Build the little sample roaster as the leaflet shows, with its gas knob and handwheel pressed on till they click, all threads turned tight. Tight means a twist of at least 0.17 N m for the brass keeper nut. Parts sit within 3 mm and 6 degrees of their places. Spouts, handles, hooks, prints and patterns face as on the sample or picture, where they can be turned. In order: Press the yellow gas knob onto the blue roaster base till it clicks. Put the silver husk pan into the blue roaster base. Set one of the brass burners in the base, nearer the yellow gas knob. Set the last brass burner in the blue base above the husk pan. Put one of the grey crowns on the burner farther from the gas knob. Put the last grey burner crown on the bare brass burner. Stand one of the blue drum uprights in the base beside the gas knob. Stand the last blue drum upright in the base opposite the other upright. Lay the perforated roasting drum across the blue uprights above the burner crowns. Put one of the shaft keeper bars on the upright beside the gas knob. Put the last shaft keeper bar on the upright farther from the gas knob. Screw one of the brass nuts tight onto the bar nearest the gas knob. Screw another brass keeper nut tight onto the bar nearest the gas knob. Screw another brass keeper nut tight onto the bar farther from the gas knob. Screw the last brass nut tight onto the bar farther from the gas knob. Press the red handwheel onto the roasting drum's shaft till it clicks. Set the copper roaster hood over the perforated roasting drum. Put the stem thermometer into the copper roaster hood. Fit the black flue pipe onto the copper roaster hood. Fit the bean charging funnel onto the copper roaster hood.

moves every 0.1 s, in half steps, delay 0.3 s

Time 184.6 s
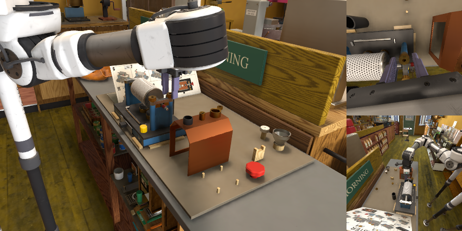C527 R502584445501600500563500422037e513520355

R557498524500432500500
R559500525500430500500
R557500524500428500500
R559500525501428498500
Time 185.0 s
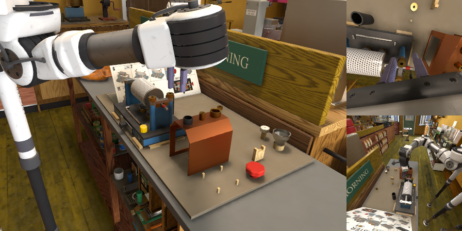C527 R509579448500600501582500443039e514520357

R557500524501428498500
R557502524501428498500
R555506523500428500500
R550518521500428500500
